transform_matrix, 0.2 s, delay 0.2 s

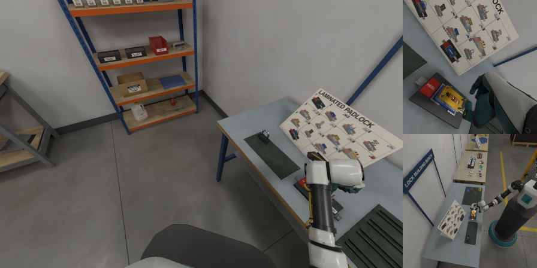R 449 -428 98, -15 -14 -98, 68 -73 0, 8, tips 17 30 107, 18 63 108, 7 44 73, -10 40 64, -21 39 58. Base. Camera 69 17 691, 66 18 -73, 26 -96 0
matrix: 0.716 0.682 -0.149 0.449 0.667 -0.732 -0.143 -0.428 -0.207 0.003 -0.978 0.098; gripper: 0.008; thumb: 0.017 0.030 0.107; index: 0.018 0.063 0.108; middle: 0.007 0.044 0.073; ring: -0.010 0.040 0.064; little: -0.021 0.039 0.058
base: 0.000 0.000 0.000

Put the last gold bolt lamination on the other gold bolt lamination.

matrix: 0.716 0.681 -0.152 0.449 0.666 -0.732 -0.142 -0.428 -0.208 0.000 -0.978 0.114; index: 0.017 0.063 0.108; ring: -0.010 0.040 0.066; little: -0.021 0.039 0.060
